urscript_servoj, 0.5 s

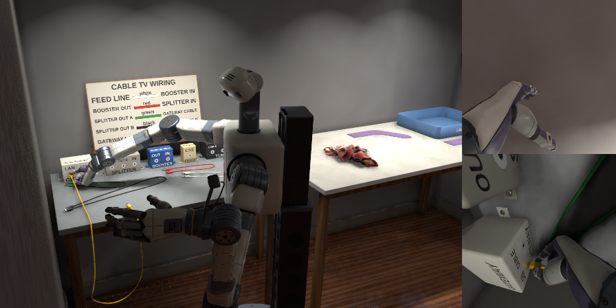R joints 84 40 -113 48 -116 26 57, 815 -479 41, 95 -30 -5, -4 6 -100, 0, tips 13 38 124, 16 59 126, 7 45 63, -10 43 56, -22 42 51. L joints 19 36 71 124 78 -90 69, 370 503 385, 75 -66 1, -66 -75 -9, 96, tips 15 12 123, 21 -106 124, 4 -106 125, -13 -107 122, -28 -104 102. Torso joints 589. Base. Camera 197 1399 849, -6 -93 -36, -100 6 0
servoj([1.4731, 0.6934, -1.9738, 0.8458, -2.0332, 0.4452, 0.9927]) # right
rq_move(255) # right
set_thumb([0.013, 0.038, 0.124]) # right
set_index([0.016, 0.059, 0.126]) # right
set_middle([0.007, 0.045, 0.063]) # right
set_ring([-0.010, 0.043, 0.056]) # right
set_little([-0.022, 0.042, 0.051]) # right
servoj([0.3308, 0.6201, 1.2322, 2.1721, 1.3670, -1.5698, 1.1968]) # left
rq_move(0) # left
set_thumb([0.015, 0.012, 0.123]) # left
set_index([0.021, -0.106, 0.124]) # left
set_middle([0.004, -0.106, 0.125]) # left
set_ring([-0.013, -0.107, 0.122]) # left
set_little([-0.028, -0.104, 0.102]) # left
set_torso([0.589])
set_base([0.000, 0.000, 0.0000])

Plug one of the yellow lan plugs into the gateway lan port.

servoj([1.4668, 0.6876, -1.9644, 0.7880, -1.9638, 0.4294, 0.9097]) # right
set_thumb([0.021, 0.076, 0.102]) # right
set_index([0.025, 0.019, 0.102]) # right
set_middle([0.007, 0.045, 0.062]) # right
set_little([-0.021, 0.041, 0.051]) # right
servoj([0.3313, 0.6199, 1.2274, 2.1776, 1.3639, -1.5683, 1.2011]) # left
set_base([0.000, 0.000, -0.0003])
